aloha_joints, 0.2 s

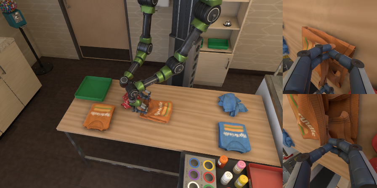R joints -8 6 70 73 -102 75, 394 6 59, -27 53 -80, 29 -75 -60, 0, tips 0 -3 140, 12 4 144, -12 6 144. L joints -24 25 58 1 -79 143, 529 75 59, -28 53 -80, 40 -69 -60, 0, tips 0 4 140, 12 -5 144, -12 -5 144. Torso joints 745. Base. Camera 1169 664 1190, -50 -47 -73, -64 77 -6
[-0.423, 0.432, 1.010, 0.013, -1.383, 2.498, 0.00, 0.000, 0.004, 0.140, 0.012, -0.005, 0.144, -0.012, -0.005, 0.144, -0.139, 0.099, 1.223, 1.270, -1.777, 1.308, 0.00, 0.000, -0.003, 0.140, 0.012, 0.004, 0.144, -0.012, 0.006, 0.144, 0.745, 0.000, 0.000, 0.000]

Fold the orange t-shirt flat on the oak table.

[-0.441, 0.511, 0.842, -0.006, -1.325, 2.519, 0.00, 0.000, -0.015, 0.129, 0.012, 0.012, 0.135, -0.012, 0.012, 0.135, -0.100, 0.139, 1.118, 1.280, -1.809, 1.249, 0.00, 0.000, 0.016, 0.129, 0.012, -0.013, 0.135, -0.012, -0.011, 0.134, 0.745, 0.000, 0.000, 0.000]
